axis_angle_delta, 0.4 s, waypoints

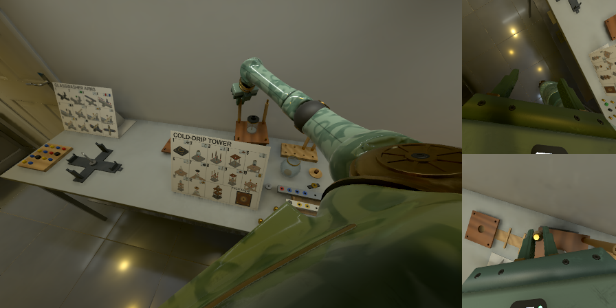R 632 -500 283, 45 -14 -88, -31 -95 -1, 17. L 335 393 501, 37 0 -93, -2 -100 0, 78. Base. Head -36 49. Camera 95 -46 692, 53 -39 -75, -59 -80 0

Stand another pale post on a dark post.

right position: 0.0 0.1 -1.6; rotation: 0.95 0.15 -0.28 0.1; gripper: 0.0
left position: -0.1 0.0 0.0; rotation: 0.99 -0.16 -0.03 0.2
base: 0.0 0.0 0.0
